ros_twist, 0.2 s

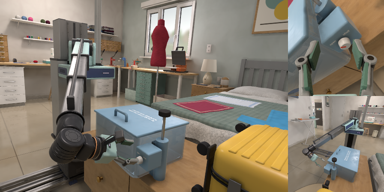R 886 -199 159, 7 93 -35, 74 -29 -61, 57. Camera 1322 -569 475, -71 68 -20, 68 73 6

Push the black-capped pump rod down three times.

twist: {linear: {x: 0.005, y: 0.028, z: 0.146}, angular: {x: -0.70, y: 0.08, z: 0.00}}
gripper: {position: 0.017}
